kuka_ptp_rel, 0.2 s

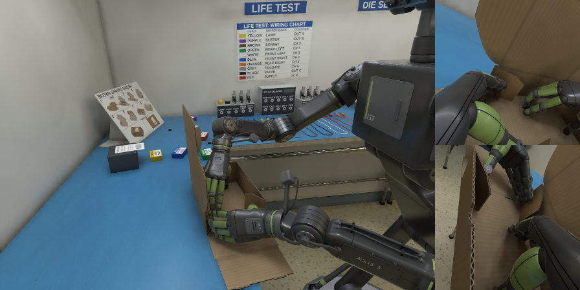R joints 50 15 -40 74 63 -76 -37, 553 -28 915, 2 2 -100, 32 95 2, 96, tips 15 -11 123, 21 106 124, 3 108 125, -13 107 122, -27 103 103. L joints 20 39 -33 103 51 -28 66, 533 100 947, 19 -89 -42, -98 -21 -1, 96, tips 14 12 123, 20 -105 124, 4 -106 126, -13 -106 122, -28 -104 102. Torso joints 462. Base. Camera 590 654 1365, -4 -93 -38, -100 6 -4

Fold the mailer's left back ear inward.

R: PTP_REL {A1 0.05, A2 -0.11, A3 -0.10, A4 0.03, A5 -0.13, A6 -0.01, A7 0.16}
R: GRIP(88.6)
R: SET_thumb({thumb_x 0.5, thumb_y 1.0, thumb_z 0.2})
R: SET_middle({middle_x 0.5, middle_y -1.1, middle_z 0.5})
L: PTP_REL {A1 0.66, A2 -3.59, A3 -0.03, A4 -0.66, A5 -3.72, A6 -1.81, A7 1.40}
L: GRIP(95.5)
L: SET_thumb({thumb_x 0.0, thumb_y 1.1, thumb_z 0.1})
SET_base({forward 0.0, left 0.1, turn_left -0.05})
